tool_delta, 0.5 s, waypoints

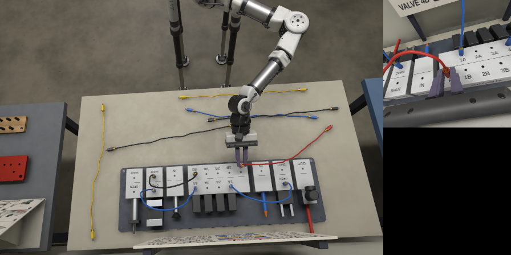R 145 1005 207, 6 59 -80, -100 1 -6, 14. Base. Camera 1110, -4 94 33, 100 4 0

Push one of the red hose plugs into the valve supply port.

R499500510498503501486 B500500500
